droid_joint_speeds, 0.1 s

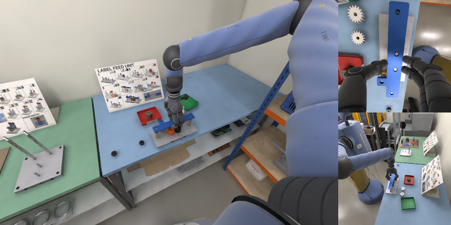R joints 112 43 -118 126 -71 6 -18, 612 -214 110, -1 -1 -100, -99 -13 1, 35, tips 0 -29 176, 15 29 178, -15 28 178. Torso joints 704. Base. Camera 135 -32 673, 68 -22 -70, -32 -95 0

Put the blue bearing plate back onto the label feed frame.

[-0.10, 0.01, -0.03, -0.03, 0.04, -0.10, -0.03, 0.87, 0.000, 0.000, 0.000, 0.000, 0.000, 0.000, 0.000, 0.000, 0.000, -0.001, 0.000, 0.000, 0.00]
